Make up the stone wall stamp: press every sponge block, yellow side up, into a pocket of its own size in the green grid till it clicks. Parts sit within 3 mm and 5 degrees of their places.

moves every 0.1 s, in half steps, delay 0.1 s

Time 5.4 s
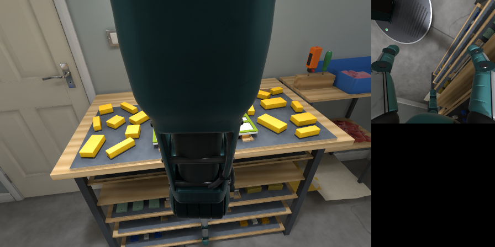C533 R506651349500600500496500600148t500416653i573542653m427542653e503567307

hold
R500490500508516501500t500506500i495497500m505497500
R498476499523538502500t500512500i490494500m510494500
R494458500535558504500t500511500i490494500m510494500
R488438504543570511500t500509500i491495500m509495500
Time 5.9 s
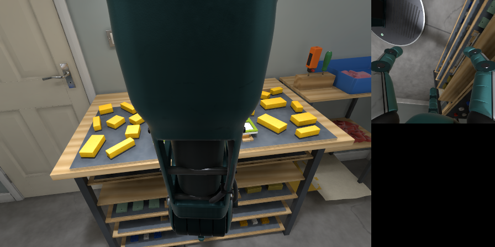C533 R505646350500599515521486597130t500427653i563537653m437537653e503569295

R479416511536578517500t500506500i491495500m509495500
R468398523523582525500t500505500i491495500m509495500
R456392533510578531500t500505500i491495500m509495500
R446392538503570533500t500507500i492495500m508495500
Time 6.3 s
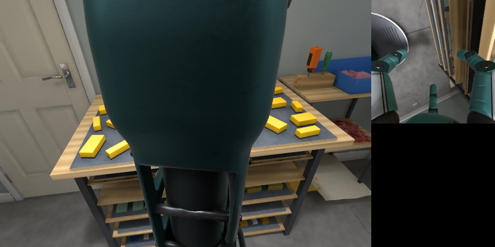C533 R499626354499595533573478565108t500434653i553530653m447530653e501569282

R436396541494562530500t500508500i497498500m504498500
R427400542486556527500t500508500i497498500m503498500
R419408543476550519500t500499500i495497500m505497500
R410418542466544511500t500509499i480489497m519489497
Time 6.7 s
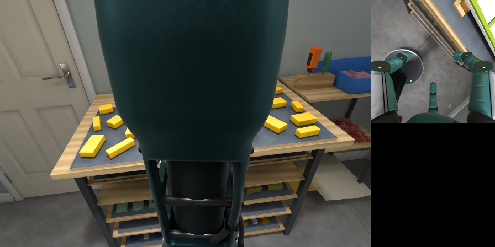C533 R484604362495597524596497529095t500442653i547527653m453527653e502569291

R414436537463538502500t500502500i500500499m500500499
R426456528465528496500t500507500i497498500m503498500
R450474516474518495500t500499500i510506501m490506501
R479488505
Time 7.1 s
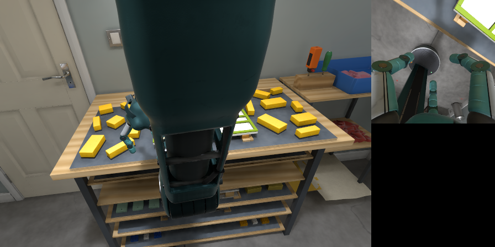C533 R469594368500600501600500508083t500448653i542524652m458524652e498566310

R496496499m495503500
Ri502501500
hold
B503500500
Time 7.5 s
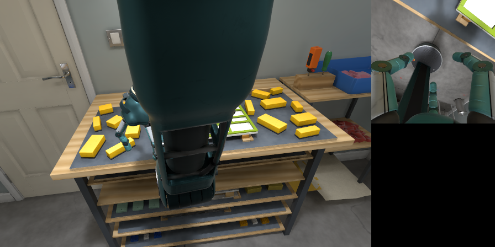C533 R468594368500600500600500507092t500446653i547527653m453527652e497565311

B512500500
B525500501
B537500501
B547500501
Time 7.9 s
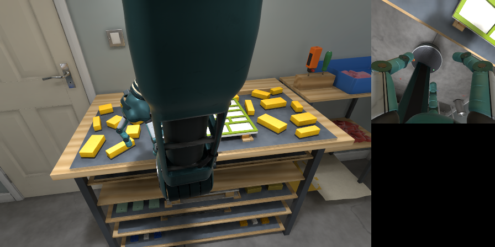C533 R467593376500600501600500507092t500446653i547527653m453527652e497565320

B555500501
B560500501
B564500502
B565500502
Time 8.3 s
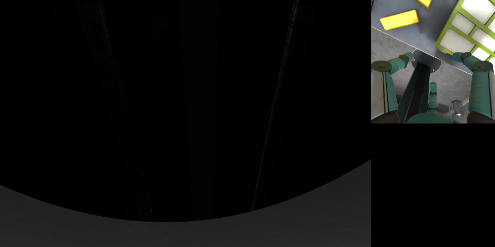C533 R466594402500600500600500507092t500446653i547527653m453527652e496565346

B564500502
B560500501
B553500501
B545500501
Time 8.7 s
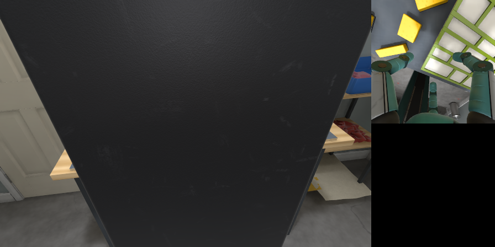C533 R464594429500600500600500508092t500446653i547527653m453527652e494565371

B535500501
B523500501
B510500500
hold
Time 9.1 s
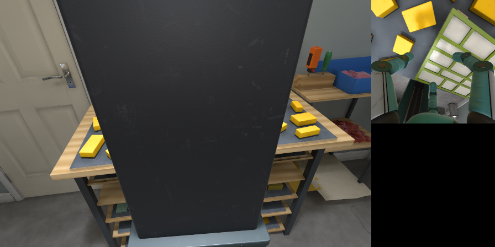C533 R463594440500600500600500508092t500446653i547527653m453527652e493565382

hold
R463488503500498500500 B500500500
R419482518
R387486529500502500500
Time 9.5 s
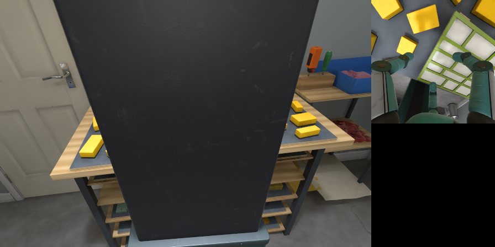C533 R456592440500600500600500509092t500446653i547527653m453527652e490564386

R370496530500508500500
R365510527502512501500
R370526523502514501500
R389554519501512503500
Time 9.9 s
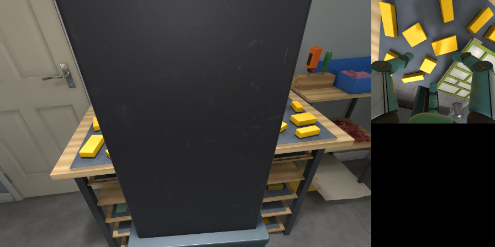C533 R428594446501600499600499501092t500446653i547527653m453527652e477558393

R413576517503508503500
R448574513
R478560509
R495532502
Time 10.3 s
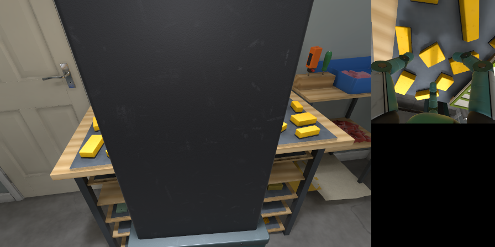C533 R415608448501600500600499498092t500446653i547527653m453527652e471556395

hold
R503500499
hold
hold
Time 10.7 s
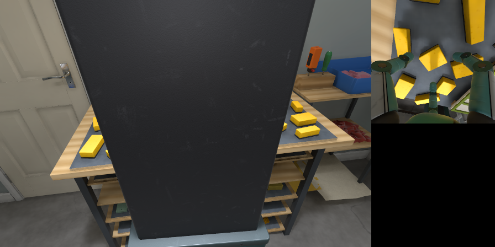C533 R415610448500600501600500498092t500446653i547527653m453527652e472556395

hold
hold
R500526500t500503500i498499500m502499500
R499550497500498500500t500508500i493496500m507496500
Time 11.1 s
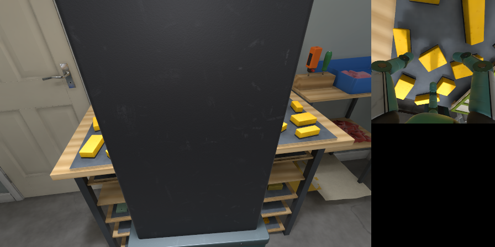C533 R415612448500600501600500498091t500446653i547527653m453527652e472556395

R499548497t500512500i490494500m510494500
R498528499t500512500i490494500m510494500
R500512500t500512500i489494500m510494500
Rt500512500i489494500m510494500
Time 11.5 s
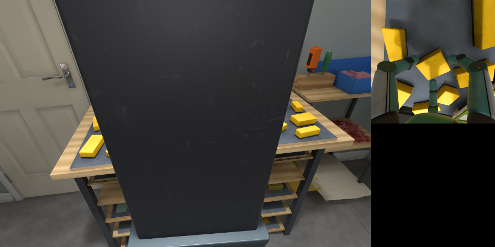C533 R414619448500600500600500499064t500461653i535520653m464521653e471556395

Rt500509500i489494500m507496500
Rt500503499i496498499m504498499
Rt500505497i493496497m508495497
R500496500
R508466503500504500500t500506498m507496498
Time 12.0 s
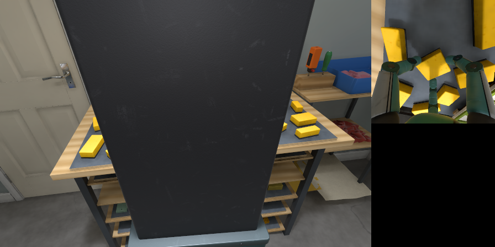C533 R415619448500600501600500499060t500462653i534519653m466520653e471556395

R521436506500508500500
R555432513501522503500
R588448521503538503500
R609472527502550505500
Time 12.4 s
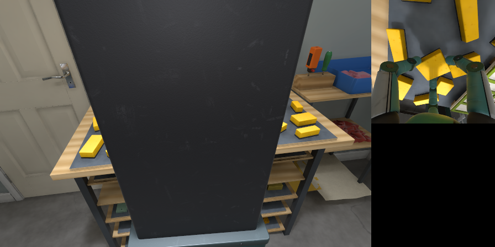C533 R422607450499600502599502487060t500463652i533519653m466520653e478560391

R621492531504558508500
R623502532504562508500
R619502530504562508500
R611502528502558507500
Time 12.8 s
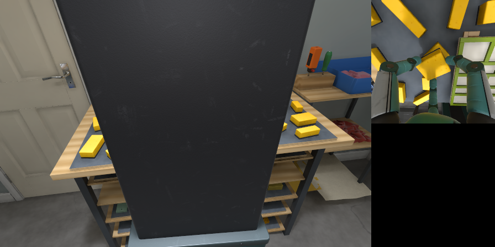C533 R448605457494600506584508447060t500463652i533519653m466520653e490565383

R602504524502552505500
R578504520501538503500
R552504515499524502500
R524502509
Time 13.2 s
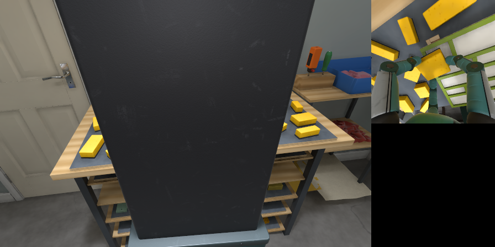C533 R467605462492599509562512422060t500463652i533519653m466520653e495566380

R508502503500504500500
hold
R499500497501500498500
hold
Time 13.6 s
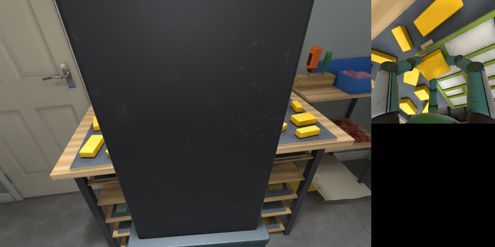C533 R469606462492599509559512420060t500463652i533519653m466520653e495566380

R500500500
R499502502
R497508501
R497516501499498497500
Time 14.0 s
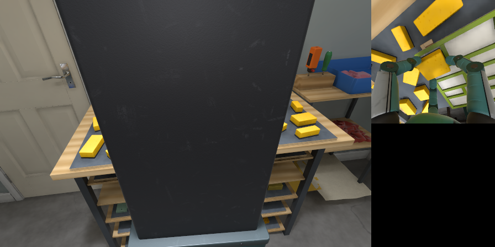C533 R469606462492599509559512420060t500463652i533519653m466520653e495566380

R498516499
R500510500
R503506497
R506502496
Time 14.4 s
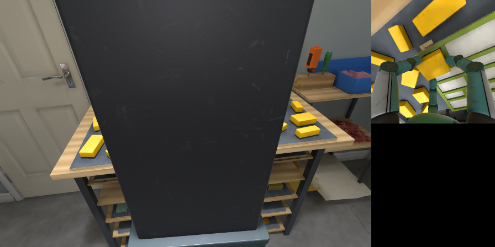C533 R469609462493599508560511421060t500463652i533519653m466520653e495566380

R501504496500502494500
R497506497500502487500
R495504496502500490500m507495498
Ri495497499m506495498
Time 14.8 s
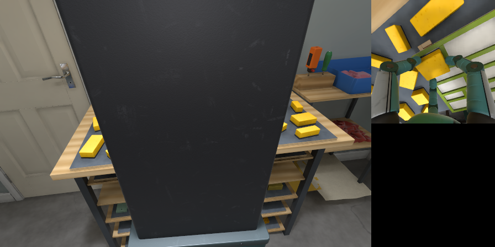C533 R469610462499600509560508420060t500462652i533519652m466520652e494566379

Rm506495498
R501502498m506495498
Rm506495498
Rm506495498
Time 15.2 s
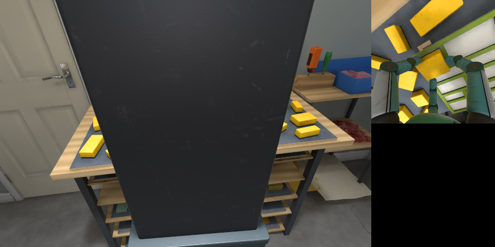C533 R469610462499600510560508420060t500462652i533519652m466519652e494566379

Rt500504499i496497499m504496499
R499502497499500497500t500501500i499499500m501499500
Rt500499500i501500500m499500500
Rt500499500i501501500m499501500
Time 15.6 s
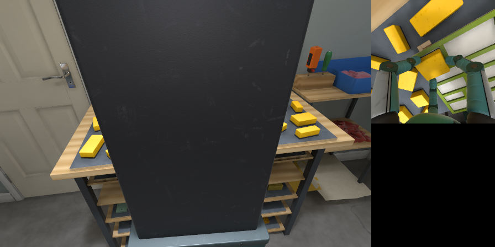C533 R468610462500600509560507420061t500461653i533519653m466520652e494566379

Rt500499500i502501500m498501500
Rt500498500i502501500m498501500
R501496498i502501500
R501480498
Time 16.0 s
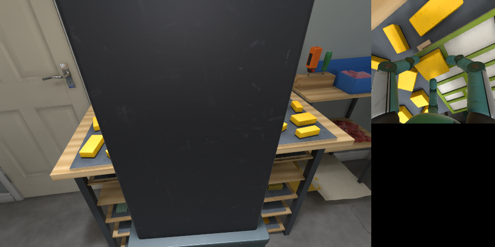C533 R468610462500600509560507420066t500458653i535520653m464521652e494566379

R501466503499500502500
R507470517i501501500
R513486535
R518496549
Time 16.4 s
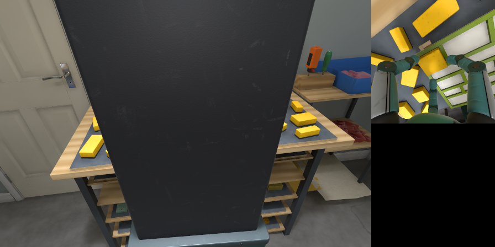C533 R470604465500600509560507420067t500458653i536521653m464521652e493565383

R518504551
R513512535
R505518510
R501512498
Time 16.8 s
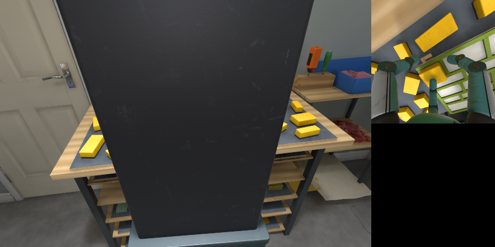C533 R472607472499600508560507420067t500458653i537521653m464521652e494563389

hold
hold
Rm498501501
R496500499500498500500t500497500i502501500m496502501
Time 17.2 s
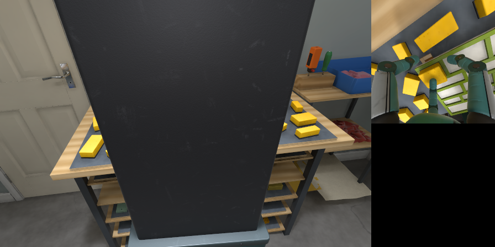C533 R472607472499600509560507420067t500458653i537521653m465520652e494563389

R479486482501488498500t500492500i507504500m490506501
R456472458501474498500t500487500i512507500m483510500
R428476435499456496500t500484500i514508500m484509500
R407490417498438495500m491505500
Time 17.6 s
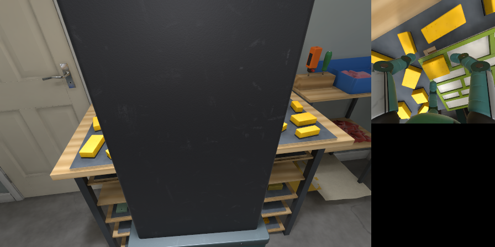C533 R463603464500600509574506433095t500445653i547527653m450529653e492564385

R400498411496428494500
R399500408496422494500
R399500410495416496500
R399500410492414497500
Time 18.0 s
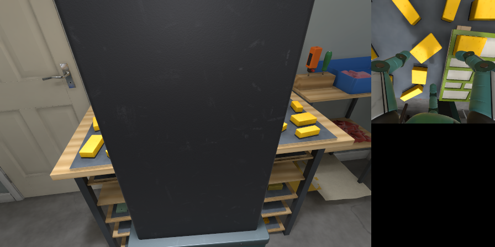C533 R442603444500600507599501483105t500439653i552530653m447531653e487565381

R397502409492414497500
R399502410494414498500
R397504407494416498500
R399508410494420498500
